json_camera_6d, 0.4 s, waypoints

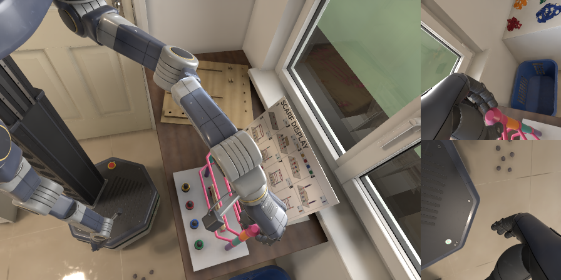R -535 419 1075, -83 0 56, 31 83 45, 96, tips 15 -12 123, 21 106 124, 4 106 125, -13 107 122, -28 104 102. L 98 206 542, -14 52 84, -82 -54 20, 23, tips 15 -27 124, 21 -65 125, 4 -66 125, -13 -60 121, -28 -62 109. Base. Camera 1656, 12 -51 -85
{"right": {"position": [-0.535, 0.419, 1.075], "rotation": [0.471, -0.550, 0.689, 0.311, 0.835, 0.454], "gripper": 0.096, "thumb": [0.015, -0.012, 0.123], "index": [0.021, 0.106, 0.124], "middle": [0.004, 0.106, 0.125], "ring": [-0.013, 0.107, 0.122], "little": [-0.028, 0.104, 0.102]}, "left": {"position": [0.098, 0.206, 0.542], "rotation": [-0.560, 0.660, -0.500, -0.817, -0.541, 0.201], "gripper": 0.023, "thumb": [0.015, -0.027, 0.124], "index": [0.021, -0.065, 0.125], "middle": [0.004, -0.066, 0.125], "ring": [-0.013, -0.060, 0.121], "little": [-0.028, -0.062, 0.109]}, "base": [0.000, 0.000, 0.000]}

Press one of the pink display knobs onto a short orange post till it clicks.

{"right": {"position": [-0.535, 0.418, 1.075], "rotation": [0.474, -0.550, 0.687, 0.312, 0.835, 0.453], "gripper": 0.096, "thumb": [0.015, -0.012, 0.123], "index": [0.021, 0.106, 0.124], "middle": [0.004, 0.106, 0.125], "ring": [-0.013, 0.107, 0.122], "little": [-0.028, 0.104, 0.102]}, "left": {"position": [0.098, 0.208, 0.547], "rotation": [-0.554, 0.665, -0.500, -0.820, -0.538, 0.194], "gripper": 0.008, "thumb": [0.016, -0.040, 0.121], "index": [0.020, -0.058, 0.123], "middle": [0.004, -0.060, 0.123], "ring": [-0.013, -0.061, 0.121], "little": [-0.028, -0.062, 0.109]}, "base": [0.001, 0.000, 0.000]}
